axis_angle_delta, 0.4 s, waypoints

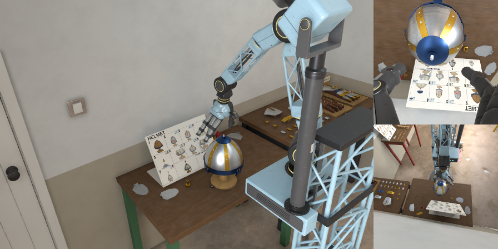R 541 51 338, 17 -3 -99, -2 100 -3, 112, tips 0 -72 176, 30 125 157, 0 63 178, -30 123 159. Base. Camera -583 1009 1200, 73 -48 -49, -58 -81 -6

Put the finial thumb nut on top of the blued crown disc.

position: 0.9 0.8 -0.7; rotation: -0.42 0.01 0.91 1.6; gripper: 8.3; thumb: 0.0 1.3 0.0; index: 0.0 0.0 0.1; middle: 0.0 -1.9 0.0; ring: 0.0 0.2 -0.2
